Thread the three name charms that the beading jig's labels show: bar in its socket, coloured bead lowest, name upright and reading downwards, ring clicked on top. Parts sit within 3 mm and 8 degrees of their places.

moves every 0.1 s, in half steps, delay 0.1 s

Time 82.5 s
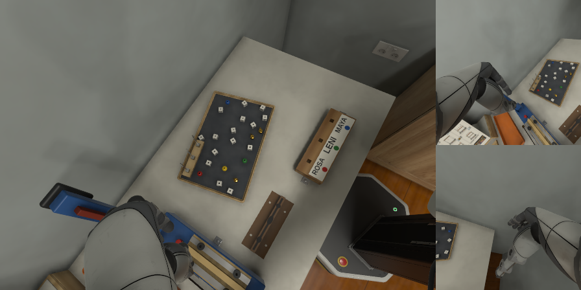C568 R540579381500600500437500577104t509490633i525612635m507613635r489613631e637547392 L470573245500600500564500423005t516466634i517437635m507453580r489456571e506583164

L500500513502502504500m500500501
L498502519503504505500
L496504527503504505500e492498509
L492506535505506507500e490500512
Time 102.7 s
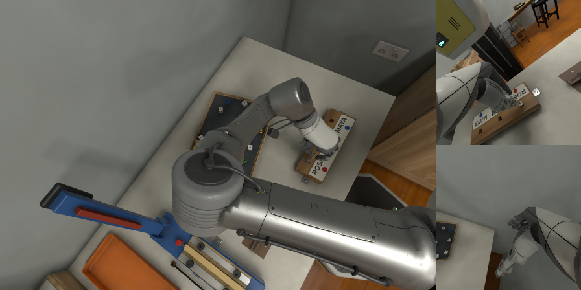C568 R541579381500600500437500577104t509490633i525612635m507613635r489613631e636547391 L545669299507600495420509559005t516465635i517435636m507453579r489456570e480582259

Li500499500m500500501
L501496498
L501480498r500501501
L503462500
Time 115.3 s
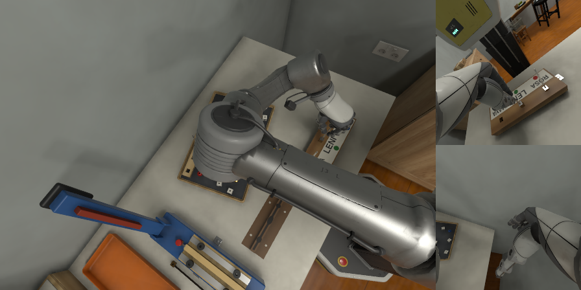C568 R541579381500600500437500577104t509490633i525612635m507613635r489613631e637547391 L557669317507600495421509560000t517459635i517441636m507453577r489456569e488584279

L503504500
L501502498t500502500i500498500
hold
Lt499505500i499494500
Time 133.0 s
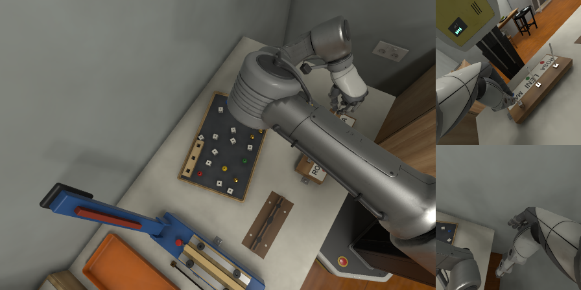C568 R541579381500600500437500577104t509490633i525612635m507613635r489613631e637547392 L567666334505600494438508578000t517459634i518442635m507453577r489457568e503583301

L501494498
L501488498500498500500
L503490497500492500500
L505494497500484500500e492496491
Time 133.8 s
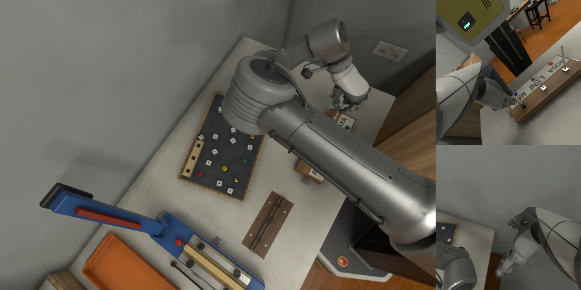C568 R541579381500600500437500577104t509490633i525612635m507613635r489613631e637547391 L569665334506600495425508566000t517459634i518442635m507453577r489457568e500582297

L504500498500488500500
hold
hold
hold
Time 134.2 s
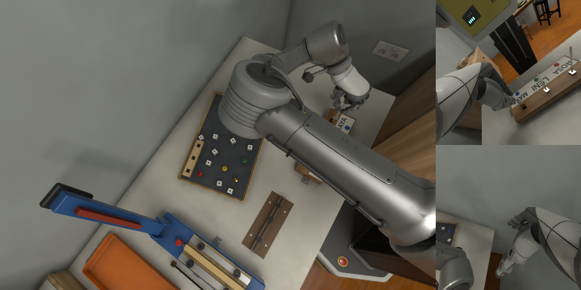C568 R541579381500600500437500577104t509490633i525612635m507613635r489613631e637547391 L569665334507600495422508561000t517459634i518442635m507453577r489457568e499582296

hold
hold
hold
hold
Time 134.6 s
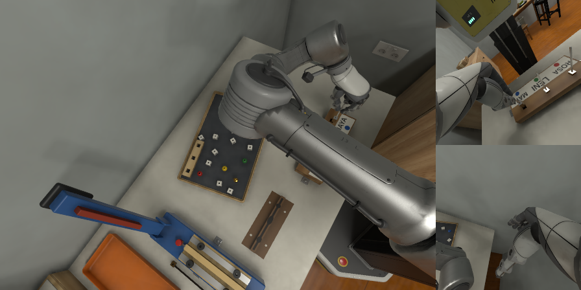C568 R541579381500600500437500577104t509490633i525612635m507613635r489613631e637547391 L569665334507600495422508562000t517459634i518442635m507453577r489457568e499582296

hold
L497500500
L495500503
L496500502
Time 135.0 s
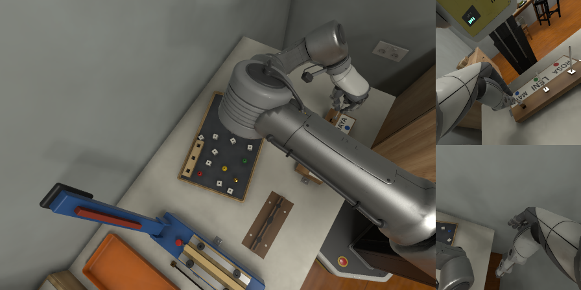C568 R541579381500600500437500577104t509490633i525612635m507613635r489613631e637547391 L568665334507600495422508562000t517459634i518442635m507453577r489457568e499582296

L498502499
L501508498
L501512498
L501508498
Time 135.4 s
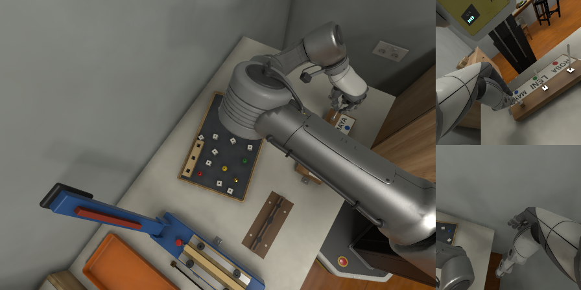C568 R541579381500600500437500577104t509490633i525612635m507613635r489613631e637547391 L568667335507600495422508562000t517459634i518442635m507453577r489457568e499583297

hold
hold
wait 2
L504504495t500499500i500501500
L505510494t500501500i500501500
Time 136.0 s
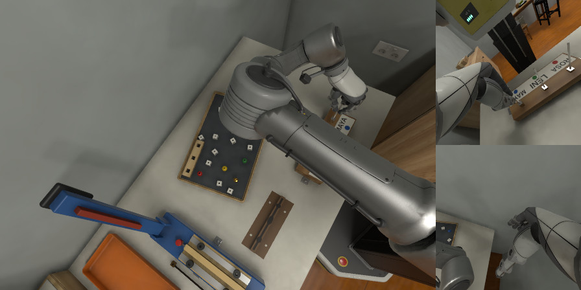C568 R541579381500600500437500577104t509490633i525612635m507613635r489613631e637547391 L568668335507600495422508562000t517459634i518442635m507453577r489457568e499584297

L504510495i500499500
L503504497t500501500
Lt500501500i500498500
Lt500502500i500498500
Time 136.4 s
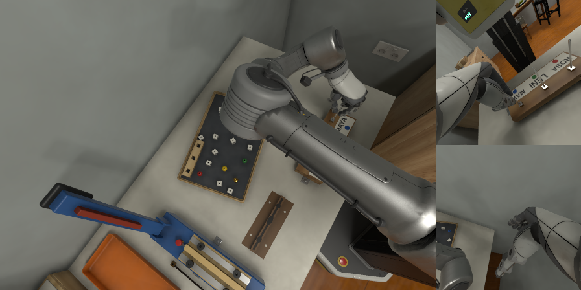C568 R541579381500600500437500577104t509490633i525612635m507613635r489613631e637547391 L569670334507600495422508562000t517460635i518441635m507453577r489457568e500585297

Lt499505500i499494500m500500501r500500501
Li499494500m500500502r500500502
L501500498
Lm500500502r500500502
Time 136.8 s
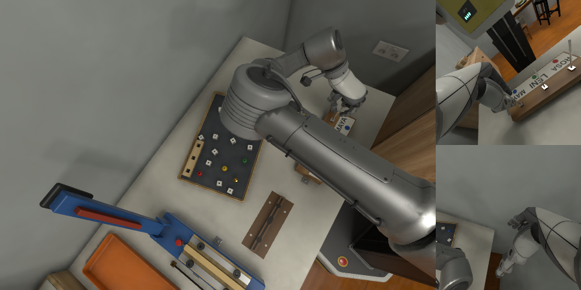C568 R541579381500600500437500577104t509490633i525612635m507613635r489613631e637547391 L569670334507600495422508562005t516465635i517435635m507453579r489457570e500585297

hold
Li500499500
hold
L500494497t500501500i500499500
L500480497t499504500i499495500
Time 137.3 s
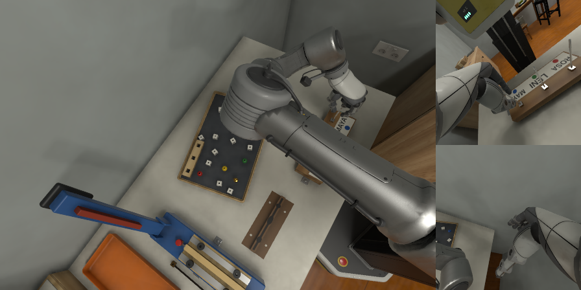C568 R541579381500600500437500577104t509490633i525612635m507613635r489613631e637547391 L569670334507600495422508562006t516465635i517434635m507453580r489457571e499585297

L501462498t499506500i499494500
L500440497500504500500
L492426494500506503500i500497500
L464440484499508504500
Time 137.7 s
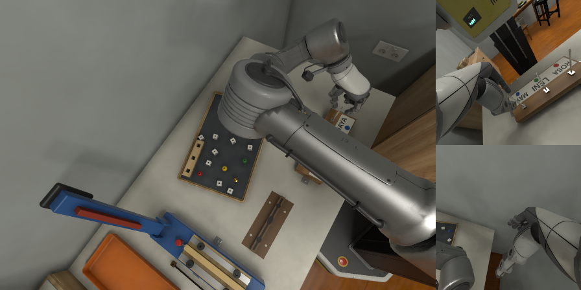C568 R541579381500600500437500577104t509490633i525612635m507613635r489613631e637547391 L568660334506600495423508563014t515471635i516428635m507453580r489457571e499577295

L433466474497508503500
L411494467499508502500
L402512462499510504500e470496455
L402522462499510504500e473500457
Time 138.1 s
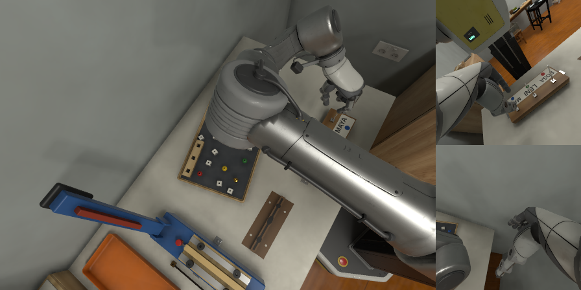C568 R541579381500600500437500577104t509490633i525612635m507613635r489613631e637547392 L553654328504600495427506568015t515471635i516428635m507453580r489457571e492573285

L403522465499510504500e476502460
L404522463498510506500
L404524463498510506500
L404524463499510504500
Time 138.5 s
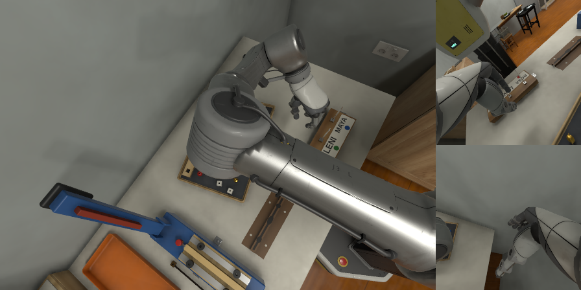C568 R541579381500600500437500577104t509490633i525612635m507613635r489613631e637547392 L532659320501600494432505573015t515471635i516428635m507453580r489457571e487573274

L404524463499510504500
L403522465498510506500
L403522465499510507500
L404524463499510507500
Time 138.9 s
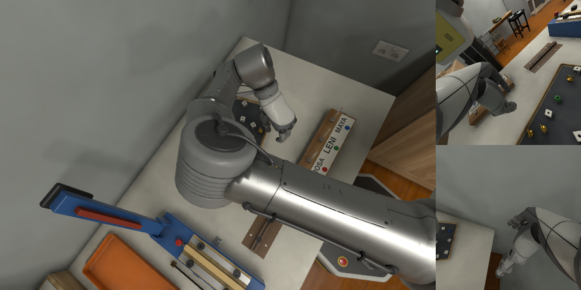C568 R540579381500600500437500577104t509490633i525612635m507613635r489613631e637547392 L510664313498600494437504578015t515471635i516428635m507453580r489457571e483575265

L404524463498510506500e492506478
L404524463499510504500e494506482
L404522463499510504500
L404522463499510507500
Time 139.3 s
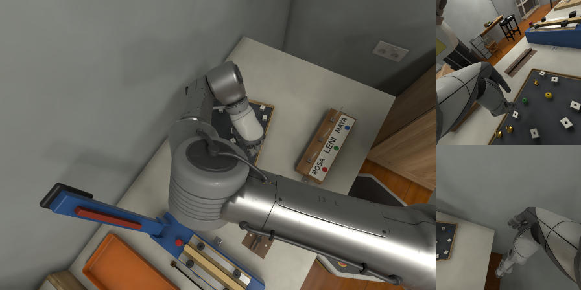C568 R540579381500600500437500577104t509490633i525612635m507613635r489613631e637547391 L489669305495600494443503582015t515471635i516428635m507453580r489457571e481576259

L403524465499510507500
L403524465498510506500
L405524464498510506500
L416526467501510506500
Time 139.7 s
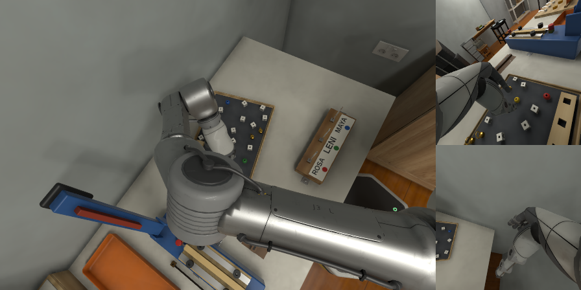C568 R540578381500600500437500577104t509490633i525612635m507613635r489613631e637547391 L467674297492599493448502586015t515471635i516428635m507453580r489457571e479580256

L430530472501510506500
L455532482499510507500
L479528491
L493516497499504504500
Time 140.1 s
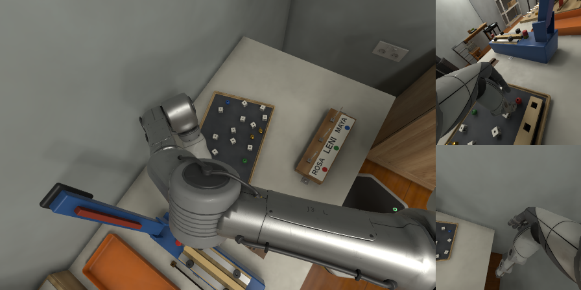C568 R540578381500600500437500577104t509490633i525612635m507613635r489613631e637547392 L454681292489599494454500589015t515471635i516428635m507453580r489457571e479585256

hold
hold
hold
hold
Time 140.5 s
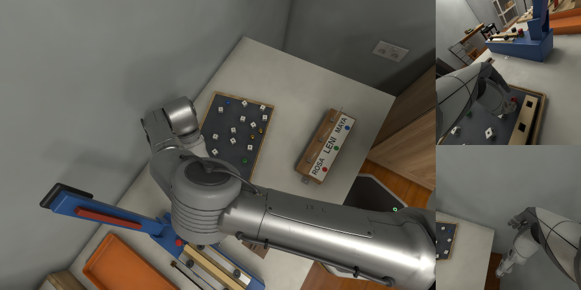C568 R540579381500600500437500577104t509490633i525612635m507613635r489613631e637547392 L453682292488599494455500589015t515471635i516428635m507453580r489457571e479585257

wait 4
L504498501
hold
L504496501
hold
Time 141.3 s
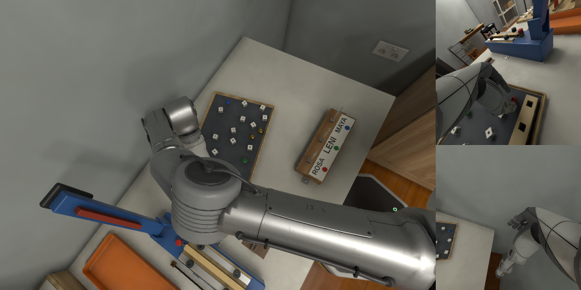C568 R540579381500600500437500577104t509490633i525612635m507613635r489613631e637547391 L453682292487599493455500589015t515471635i516428635m507453580r489457571e479585257

hold
L505514497t501496500i500501500
L507528495t501493500i500504500
L505526497
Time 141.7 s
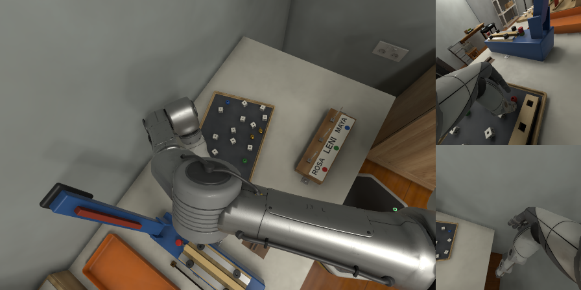C568 R540578381500600500437500577104t509490633i525612635m507613635r489613631e637547391 L454686292488599493455500589011t515468635i517429635m507453580r489457571e479587258

L503514500t501494500i500505500
Lt501495500i500505500
Lt501495500i500505500
Lt500498499i500502499
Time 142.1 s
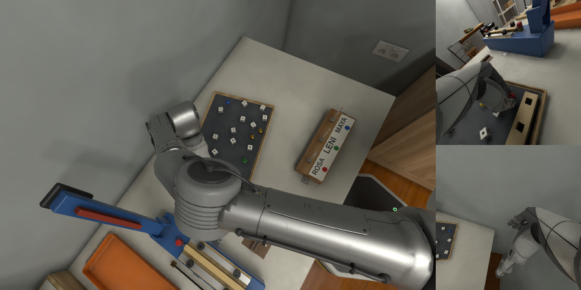C568 R540579381500600500437500577104t509490633i525612635m507613635r489613631e637547392 L454688292487599493455500589004t516463635i516433636m507453580r489457571e479589258

Lt501496498i501504498m500500498r500500498
L503498500t500496498m500500497r500500497
Lt501494498i501506499m500500496r500500497
L503496500m500500497r500500497
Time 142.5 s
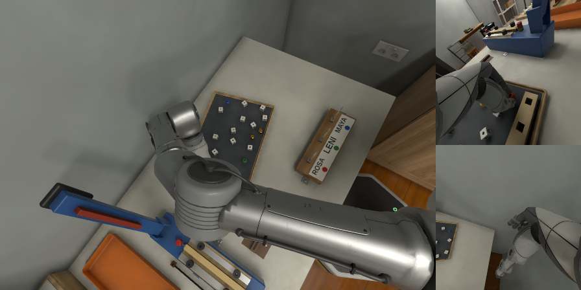C568 R540579381500600500437500577104t509490633i525612635m507613635r489613631e637547391 L454688292487599494455500589003t516463634i517434635m507453577r489457569e479589258

L503490500m500500497r500499497
L504482498
L508466499500496500500
L517452501500492500500e501470498
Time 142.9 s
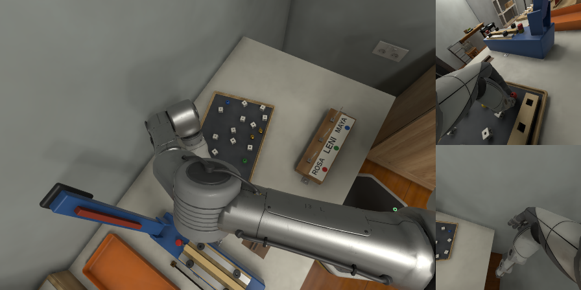C568 R540579381500600500437500577104t509490633i525612635m507613635r489613631e637547391 L455684292488599493454500589000t517461634i517436635m507453575r489456566e479586257

L543444504500490500500
L570446506500488500500
L586454505500486500500m500500499
L591464505498486499500t499505502i499497501m499500506r500501506
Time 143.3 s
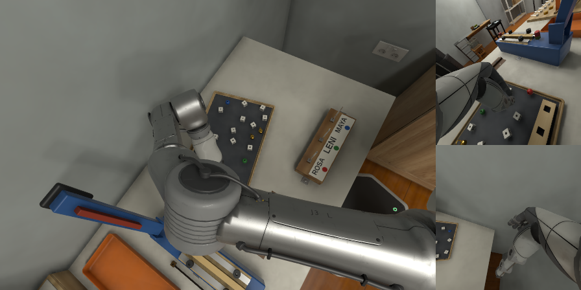C568 R541578381500600500437500577104t509490633i525612635m507613635r489613631e637547392 L467673293487599493447499585000t517457633i518439634m507453574r489456566e479577253

L559478504t500501502i500501501
hold
Lt500496500i500504500
L503498500500500500500t501495500i500504500
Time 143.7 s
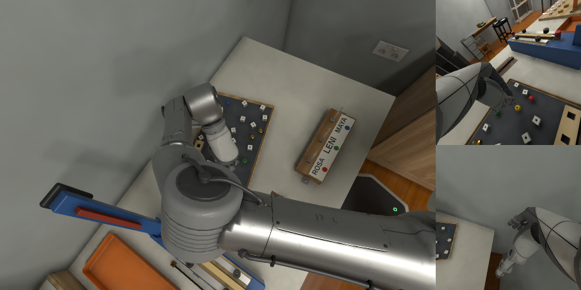C568 R540579381500600500437500577104t509490633i525612635m507613635r489613631e637547392 L474671294488599492444500583000t517458635i518440635m506453580r489457571e479575252

Li501504500
Li501504500
Lt501495498i501505498m500500499r500500499
Lt501494498i501506498m500500497r500500497
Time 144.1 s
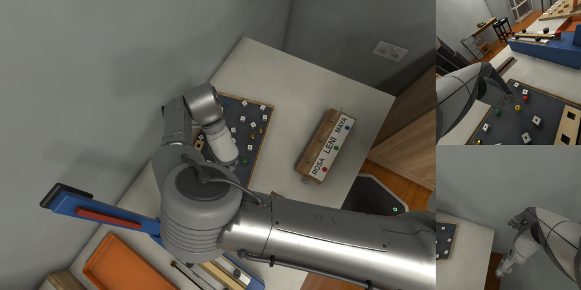C568 R540578381500600500437500577104t509490633i525612635m507613635r489613631e637547391 L475671294488599492444500583000t517456635i518443636m506453580r489457571e479575252

Lm500500496
Lr500500497
Lm501500497r500500497
Lm501500497r500499497
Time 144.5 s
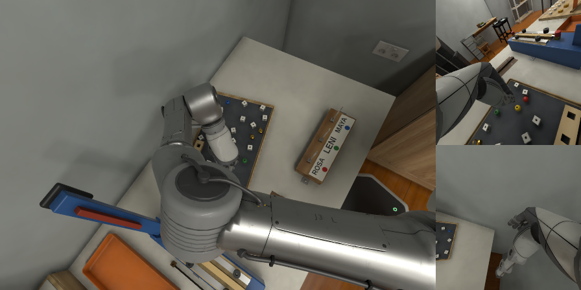C568 R540579381500600500437500577104t509490633i525612635m507613635r489613631e637547392 L475671294488599492444500583000t518455634i518443636m507453576r489457568e479575252

Li500505499
Lt501496499i500504499
hold
hold
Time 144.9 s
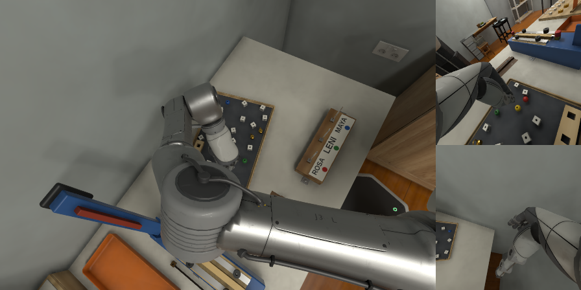C568 R540579381500600500437500577104t509490633i525612635m507613635r489613631e637547392 L475671294488599492444500583000t517456635i518443636m507453574r489456566e479575252

hold
hold
hold
Lt501496498
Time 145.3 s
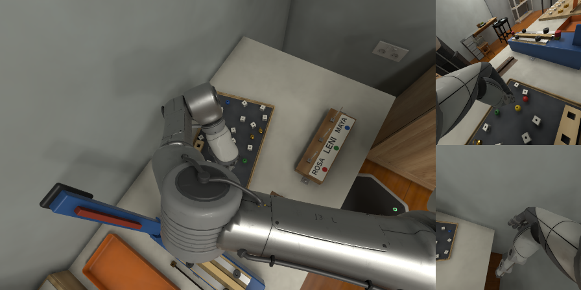C568 R540579381500600500437500577104t509490633i525612635m507613635r489613631e637547392 L475671294488599492444500583000t517456635i518443636m507453574r489456566e479575252

hold
L501498498i501503499
L500500497t500502500i500498500m499500502r500500501
L501502496t498510500i499489500m499500504r500501504
L501502496t497515500i498485500m500500506r500501505
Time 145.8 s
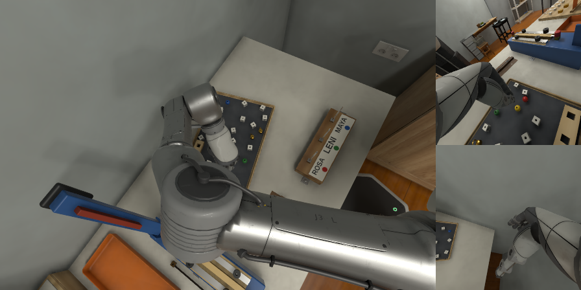C568 R540579381500600500437500577104t509490633i525612635m507613635r489613631e637547392 L474671293488599492444500583000t517457634i518442636m507453575r489456566e479575252

L501502496m500501504r500501505
L501502496i499492500m500500502
L501502496m500500501r500500501
L501502496
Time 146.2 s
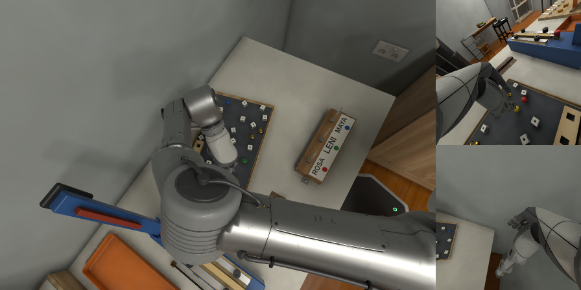C568 R540579381500600500437500577104t509490633i525612635m507613635r489613631e637547392 L474672292488599492444500583014t515471634i516428636m507453580r489457572e479576252

L500502497
L500502497
L501502496
L499502494
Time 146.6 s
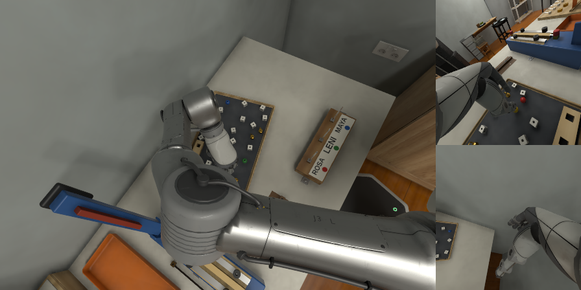C568 R540579381500600500437500577104t509490633i525612635m507613635r489613631e637547392 L473673292488599492444500583015t515471634i516427636m507453580r489457572e479576251

L499502494500502503500
L501502496501510506500
L504500495499520507500t500499500
L504500495501528508500
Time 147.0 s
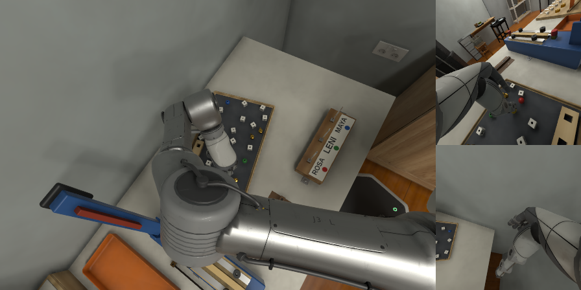C568 R540579381500600500437500577104t509490633i525612635m507613635r489613631e637547392 L473674291485599493448499586015t515471634i516427636m507453580r489457571e479576251

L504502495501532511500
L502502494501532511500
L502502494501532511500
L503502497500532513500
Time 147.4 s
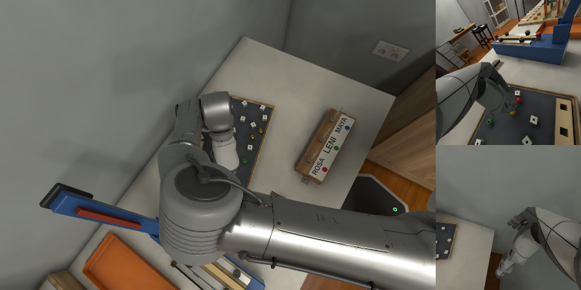C568 R540579381500600500437500577104t509490633i525612635m507613635r489613631e637547391 L472675290476597498470495595014t515470634i516427636m507453580r489457571e480573252

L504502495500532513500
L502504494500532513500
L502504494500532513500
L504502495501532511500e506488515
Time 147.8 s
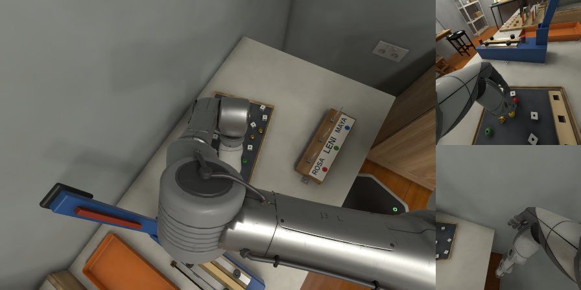C568 R540579381500600500437500577104t509490633i525612635m507613635r489613631e637547392 L472676289468594505495493600014t515470634i516427636m507453580r489457571e480570253

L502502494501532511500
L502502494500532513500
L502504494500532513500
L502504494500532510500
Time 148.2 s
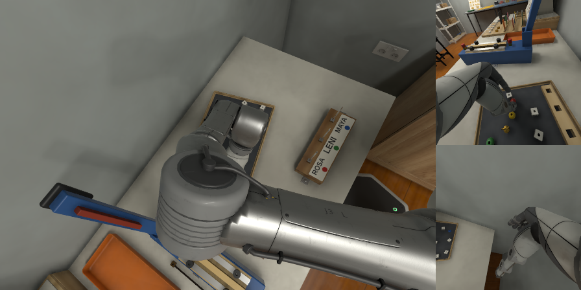C568 R540579381500600500437500577104t509490633i525612635m507613635r489613631e637547392 L472677289462591515521493598014t515470634i516427636m507453580r489457571e481568255

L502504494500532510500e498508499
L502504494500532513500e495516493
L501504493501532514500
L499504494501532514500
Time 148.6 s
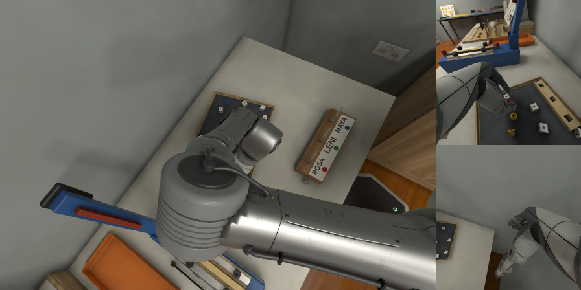C568 R540579381500600500437500577104t509490633i525612635m507613635r489613631e637547392 L471679288459588525545495589014t515470634i516427636m507453580r489457571e481569253

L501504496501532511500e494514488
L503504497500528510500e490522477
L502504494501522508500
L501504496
